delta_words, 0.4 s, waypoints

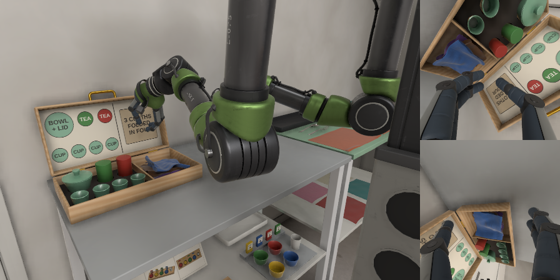R -5 275 911, -35 92 16, 47 32 -82, 126, tips 0 -75 146, 12 74 147, -12 73 147. L -214 222 825, -31 84 43, -90 -41 13, 20, tips 0 19 146, 12 -18 147, -12 -18 146. Base. Camera 1290, 0 32 95, 100 1 0

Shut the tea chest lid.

R right 27 up 7 away 4 tipaway 0t500501500i500501500m500501500 L left 23 up 27 away 10 tipaway 11 ccw 15 tipright 5 close 1t500500500i500500500m500499501 B500500500
